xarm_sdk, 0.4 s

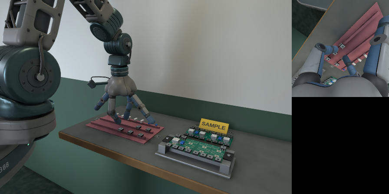R 416 277 69, 4 5 -100, 56 83 7, 26, tips 0 -22 157, 124 0 138, 0 22 157, -124 0 139. Base. Camera 455 -417 341, 6 96 -27, 100 -6 3
arm.set_servo_cartesian([416.4, 277.3, 68.6, 176.1, 0.3, 145.9])
arm.set_gripper_position(137)
arm.move_thumb(0.0, -22.3, 157.3)
arm.move_index(123.7, 0.0, 138.5)
arm.move_middle(0.0, 22.5, 157.4)
arm.move_ring(-123.6, 0.0, 138.5)
base.move(0.0, 0.0, 0.0)

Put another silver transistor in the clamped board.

arm.set_servo_cartesian([410.1, 281.3, 52.7, 176.1, 0.1, 145.9])
arm.set_gripper_position(135)
arm.move_thumb(0.0, -22.1, 157.3)
arm.move_index(123.7, 0.0, 137.9)
arm.move_middle(0.0, 22.6, 157.4)
arm.move_ring(-123.6, 0.0, 138.0)
base.move(0.3, 0.0, 0.0)
